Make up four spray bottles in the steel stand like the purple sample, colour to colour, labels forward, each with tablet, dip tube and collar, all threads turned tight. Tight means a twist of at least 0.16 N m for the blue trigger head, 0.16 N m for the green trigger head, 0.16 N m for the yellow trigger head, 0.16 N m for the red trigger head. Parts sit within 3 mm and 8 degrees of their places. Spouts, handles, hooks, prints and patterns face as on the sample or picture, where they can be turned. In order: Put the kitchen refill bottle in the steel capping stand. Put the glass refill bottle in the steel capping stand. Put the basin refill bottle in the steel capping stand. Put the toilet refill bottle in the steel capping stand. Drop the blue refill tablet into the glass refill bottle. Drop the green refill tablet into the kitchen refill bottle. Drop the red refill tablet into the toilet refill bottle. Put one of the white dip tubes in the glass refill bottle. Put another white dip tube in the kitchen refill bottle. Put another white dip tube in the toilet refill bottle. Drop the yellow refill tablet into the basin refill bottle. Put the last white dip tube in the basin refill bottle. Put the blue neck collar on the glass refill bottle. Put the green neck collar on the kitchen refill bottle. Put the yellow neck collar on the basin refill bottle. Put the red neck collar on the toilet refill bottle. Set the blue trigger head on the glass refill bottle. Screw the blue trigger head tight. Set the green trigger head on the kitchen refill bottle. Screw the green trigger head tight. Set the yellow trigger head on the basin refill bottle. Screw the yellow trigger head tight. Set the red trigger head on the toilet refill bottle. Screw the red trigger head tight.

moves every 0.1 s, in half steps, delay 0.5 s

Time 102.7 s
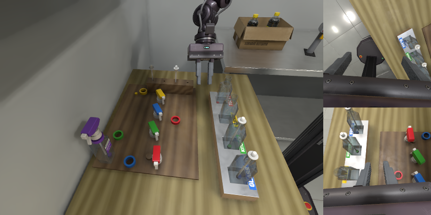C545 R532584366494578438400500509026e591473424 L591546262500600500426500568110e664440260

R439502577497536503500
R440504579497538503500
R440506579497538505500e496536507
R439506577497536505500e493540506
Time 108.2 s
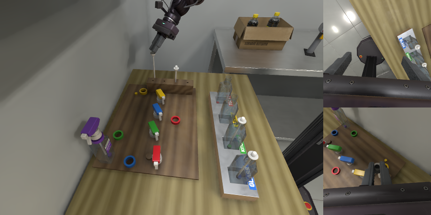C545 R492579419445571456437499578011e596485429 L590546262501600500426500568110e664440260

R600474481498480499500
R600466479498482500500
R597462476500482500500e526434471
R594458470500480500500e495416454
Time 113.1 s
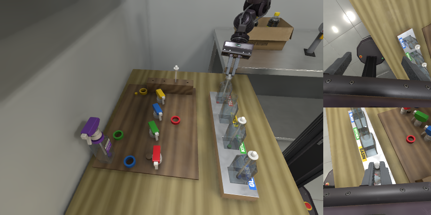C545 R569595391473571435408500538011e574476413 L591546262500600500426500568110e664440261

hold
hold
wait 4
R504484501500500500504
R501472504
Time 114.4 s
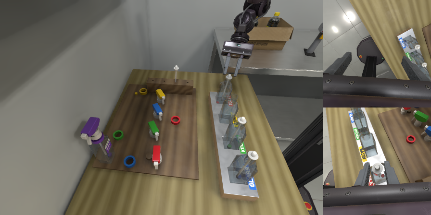C545 R569593391473571435408500538030e574473413 L591546262500600500426500568110e664440260

R432520575507532496500
R431522571509534496500e505516511
R428524568509536496500e505516511
R425526562509536494500
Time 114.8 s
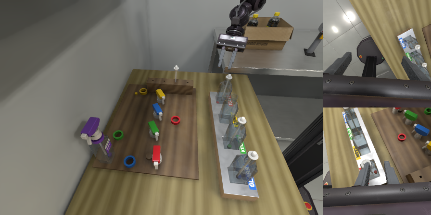C545 R561591402469572438411500545030e576474414 L591546262500600500426500568110e664440261

R420528557509536494500
R414528553507536494500
R412526545506536492500
R408524536506536492500
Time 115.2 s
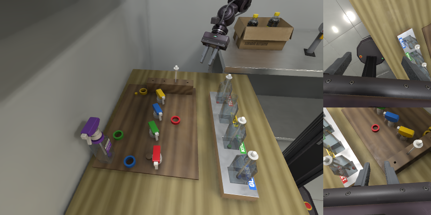C545 R542597421457577453427500568030e576478417 L591546262500600500426500568110e664440260

R405524524506534492500
R404520512504534493500
R403518502504536491500
R404514487504536491500
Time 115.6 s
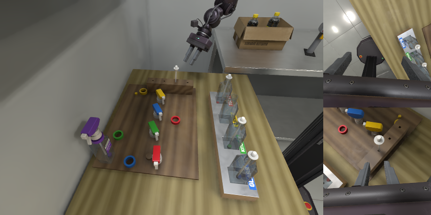C545 R526603431451581467445501584030e575483417 L591546262500600500426500568110e664440260

R405512474504534491500
R408508463504534491500
R412504454502534491500
R418500446502530491500
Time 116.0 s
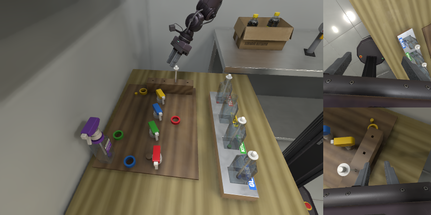C545 R504608436450585483469501595030e572488415 L591546262500600500426500568110e664440260

R425500440500524494500
R440502441499516496500
R456506449501510498500
R477510467
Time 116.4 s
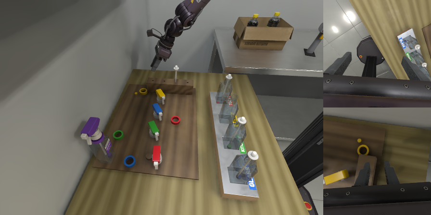C545 R482611430454589498495500600030e567497412 L591546262500600500426500568110e664440260

R494514485
R501508498
hold
R506498500
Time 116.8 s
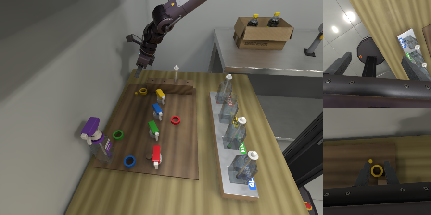C545 R465612418458591505512500599030e560511402 L590546262500600500426500568110e664440260

hold
hold
hold
R506496499
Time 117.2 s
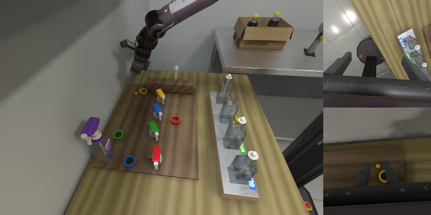C545 R462614415458591506513499599030e558514398 L591546262500600500426500568110e664440260

hold
hold
hold
R506500499e496508491 L504504499e493508506
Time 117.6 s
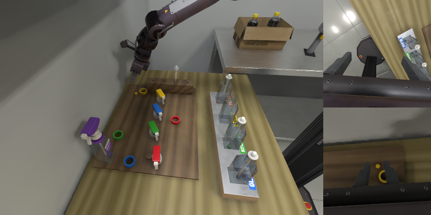C545 R462615415458591506513499599030e558515398 L591546262500600500426500568110e664440260

R506514499e496522491 L504516499e493522506
R506530499e496540491 L504532501e492538502
R506542500e497552488 L502544501e490546501
R504546501e496556484 L502548500e488548501
R504542499e495552487 L504542499e492546500
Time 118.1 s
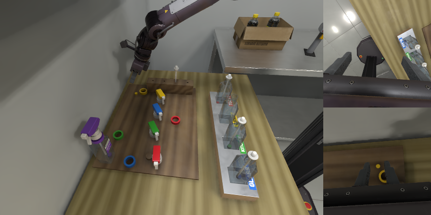C545 R463615415458591506513499599030e558514398 L591547262500600500426500568110e664440261

R504532499e497544495 L504534499e497542503
R506516500e500532500 L506520500e500534506
hold
L504498501
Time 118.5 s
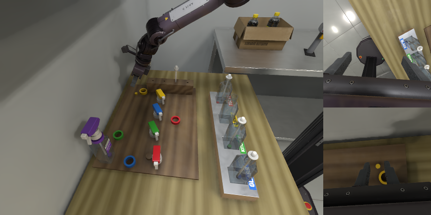C545 R463623415458591506513499599030e558523398 L591555262500600500426500568110e663449260

hold
hold
hold
R504506499
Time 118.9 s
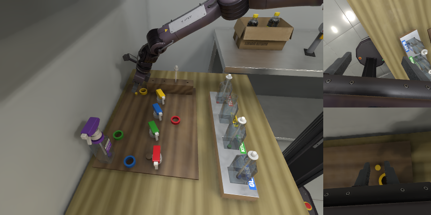C545 R463630415458591506513499599030e558529399 L591562262500600500426500568110e664455261

R506512500498500500500
R508520500
R506524500
R505522497
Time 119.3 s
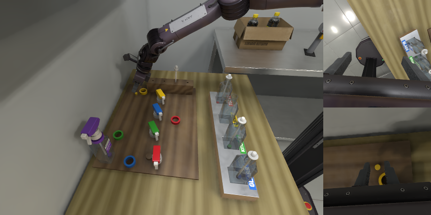C545 R463629415458591506513499599030e558529399 L591561262500600500426500568110e664455261

R504512499
R506504500
hold
hold
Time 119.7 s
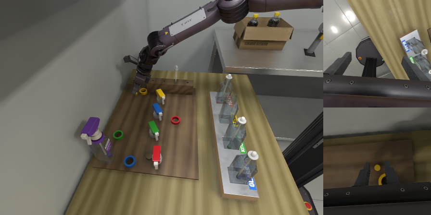C545 R463633415458591505513500599030e558533396 L591561262500600500426500568110e664455261

hold
hold
hold
R506496499500500500481
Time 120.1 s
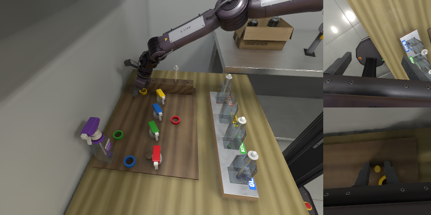C545 R463637415458591505513500599030e557536394 L590561262500600500426500568110e664455261

R506496499
hold
hold
hold
hold
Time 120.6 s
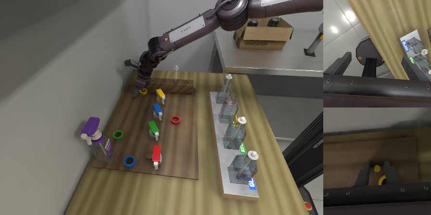C545 R463637415458591505513500599030e557536394 L591561262500600500426500568110e664455261

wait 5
R508496500
hold
hold
hold
R506478499500500500509
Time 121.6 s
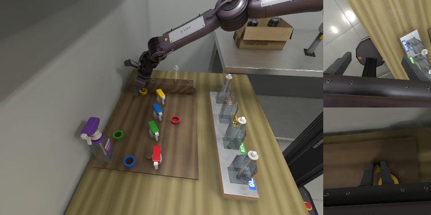C545 R463637415458591505513500599014e557536393 L591561262500600500426500568110e664455261

R507458494
R511432485500494500500
R517414469500484500500
R526408454500472500500
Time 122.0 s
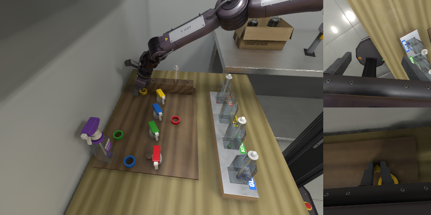C545 R463637415458591505513500599014e558535394 L591561262500600500426500568110e664455261

R534414440500462500500
R543422432498456500500
R550430430498454499500
R559436430500452498500
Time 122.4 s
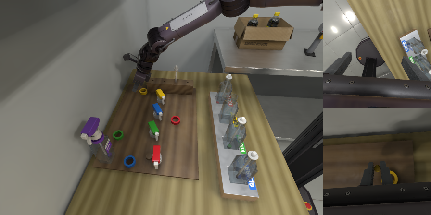C545 R465621410458591502504500600014e561522404 L591561262500600500426500568110e664455261

R568444433500452500500e538466530
R577450439498452500500
R587454443498452499500
R593460450500452498500
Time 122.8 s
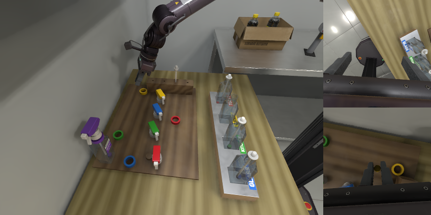C545 R473606397459591490476500597015e569508414 L591561262500600500426500568110e664455261

R598468455500452500500
R601472458500452500500
R602478464500450498500e542470512
R606482469498450499500e542474510
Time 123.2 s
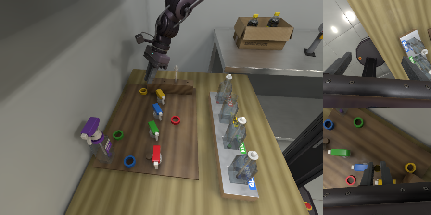C545 R489595383465591476443500582015e580499421 L591561262501600500426500568110e664455261

R606486471498452499500e541472508
R609492473500452498500
R609496475500452498500
R608500477500454500500
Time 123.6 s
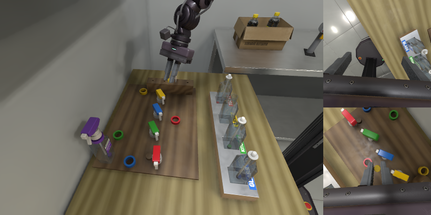C545 R511589374476591466417499556015e591490424 L591561262500600500426500568110e664455261

R610504476500454500500
R608508477500460498500e522484497
R604514478500468498500
R586520480500480500500
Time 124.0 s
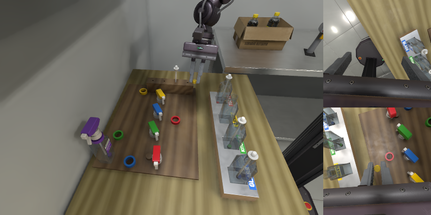C545 R534587368491591459402500522015e600483425 L591561262500600500426500568110e664455261

R564526484500490500500
R535528491
R512526499
R502516501
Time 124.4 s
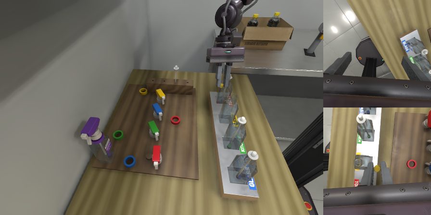C545 R558589362504591458400500491015e607478424 L591561262500600500426500568110e664455261

hold
hold
hold
hold
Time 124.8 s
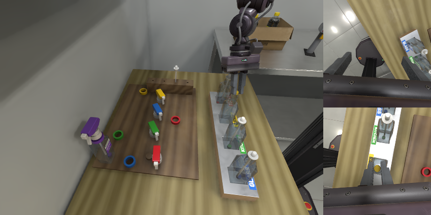C545 R566595360506591458401500487015e605479424 L591561262500600500426500568110e664455261

hold
R498500500
hold
hold
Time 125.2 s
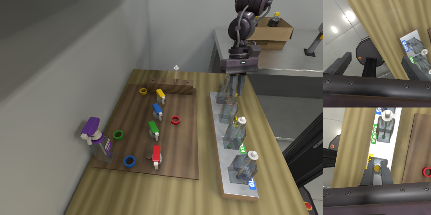C545 R566596360506591458401500487015e605479424 L591561262500600500426500568110e664455261

hold
hold
R502498501500500500510
hold
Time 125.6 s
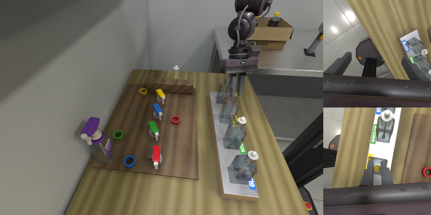C545 R565596360506591458401500487015e604479424 L591561262500600500426500568110e664455261

R502500500
hold
hold
hold
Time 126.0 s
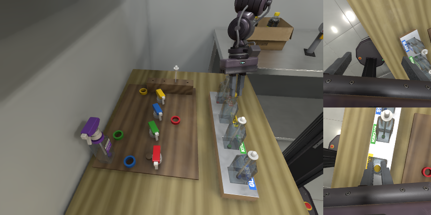C545 R566596360506591458401500487015e604479424 L591561262500600500426500568110e664455261

hold
hold
hold
hold
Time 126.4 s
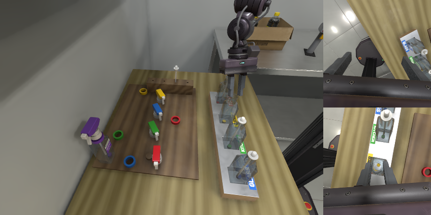C545 R565596360506591458401500487025e604479424 L591561262500600500426500568110e664455261

hold
R498488507500500502503
R489478515498502500500
R468476535498506500500
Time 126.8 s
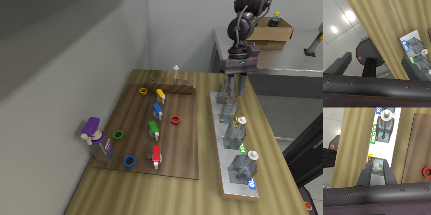C545 R565596360506591458401500487025e604479424 L591561262500600500426500568110e664455261

R446480557496512501500e511502503
R437486569494518500500e508508506
R434488574492520500500e501510506
R435488578492522500500e500510506
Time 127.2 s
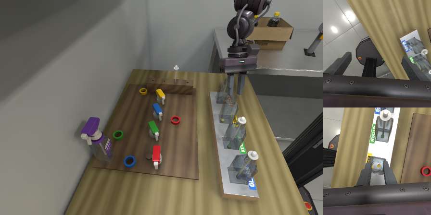C545 R564594362505591458401500488025e606478424 L591561262500600500426500568110e664455261

R437486578494522500500e496514507
R440486579494522501500
R441486579492522502500
R442488581492524502500
